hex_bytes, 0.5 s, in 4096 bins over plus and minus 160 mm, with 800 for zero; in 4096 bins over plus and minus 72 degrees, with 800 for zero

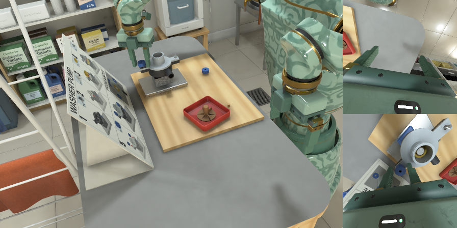R -166 537 894, 1 100 0, 97 -1 -23, 38. L 208 489 473, 0 100 0, 31 0 -95, 110. Base. Camera 658, -8 66 75, 99 11 0

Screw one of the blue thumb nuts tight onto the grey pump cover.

7FD80A7F78048041ACA6E800800800800800800000800800800
